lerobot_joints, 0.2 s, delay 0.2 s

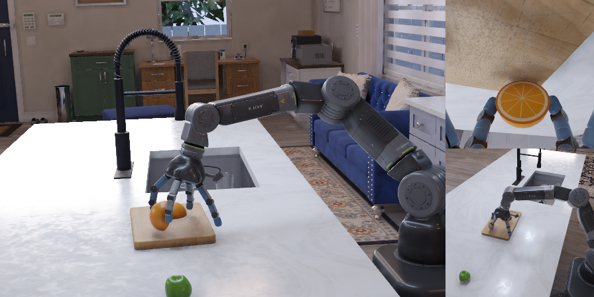R joints 46 45 64 75 143 -62 125, 654 -41 64, 33 14 -93, 32 91 25, 150, tips 0 -116 126, 115 0 128, 8 54 148, -51 0 148. Camera 648 1621 576, -7 -98 -21, -100 8 -4
{"j1.pos": 45.6, "j2.pos": 45.4, "j3.pos": 63.8, "j4.pos": 75.3, "j5.pos": 143.3, "j6.pos": -62.1, "j7.pos": 125.4, "grip.pos": 100, "thumb_x.pos": 0.0, "thumb_y.pos": -115.7, "thumb_z.pos": 126.1, "index_x.pos": 114.7, "index_y.pos": 0.0, "index_z.pos": 128.2, "middle_x.pos": 7.9, "middle_y.pos": 54.3, "middle_z.pos": 147.8, "ring_x.pos": -50.9, "ring_y.pos": 0.2, "ring_z.pos": 148.3}

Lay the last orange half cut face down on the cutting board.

{"j1.pos": 47.5, "j2.pos": 44.9, "j3.pos": 64.4, "j4.pos": 77.5, "j5.pos": 143.7, "j6.pos": -60.8, "j7.pos": 125.1, "grip.pos": 93, "thumb_x.pos": 0.0, "thumb_y.pos": -116.5, "thumb_z.pos": 125.2, "index_x.pos": 114.9, "index_y.pos": 0.0, "index_z.pos": 127.8, "middle_x.pos": -0.1, "middle_y.pos": 43.2, "middle_z.pos": 147.3, "ring_x.pos": -37.5, "ring_y.pos": 8.3, "ring_z.pos": 146.3}
